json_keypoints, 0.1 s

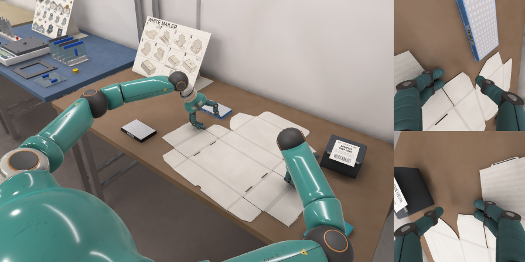R 712 -263 883, 50 -16 -85, -81 26 -53, 56, tips 0 -39 145, 12 34 147, -12 34 147. L 762 167 883, 46 -27 -85, 72 -45 53, 57, tips 0 39 146, 12 -36 146, -12 -35 146. Base. Camera -46 -407 1577, 63 49 -60, 63 -78 1
{"right": {"points": [651.4, -243.3, 984.4, 742.6, -272.5, 902.7, 681.1, -252.9, 862.4], "thumb": [0.0, -38.9, 145.3], "index": [11.5, 34.2, 146.6], "middle": [-11.5, 34.4, 146.5]}, "left": {"points": [707.2, 199.4, 984.4, 790.2, 149.6, 903.6, 734.8, 184.3, 862.3], "thumb": [0.0, 38.9, 145.6], "index": [11.5, -35.8, 146.1], "middle": [-11.5, -35.3, 146.1]}, "base": [0.0, 0.0, 0.000]}

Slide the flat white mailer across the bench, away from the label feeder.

{"right": {"points": [616.3, -239.6, 981.4, 709.8, -267.9, 900.7, 643.3, -248.0, 857.9], "thumb": [0.0, -39.2, 145.3], "index": [11.5, 40.0, 147.5], "middle": [-11.5, 40.2, 147.1]}, "left": {"points": [661.7, 199.8, 980.8, 746.1, 150.6, 900.3, 687.3, 185.7, 857.6], "thumb": [0.0, 39.2, 145.3], "index": [11.5, -39.8, 147.2], "middle": [-11.5, -39.7, 147.1]}, "base": [0.1, -0.2, 0.000]}
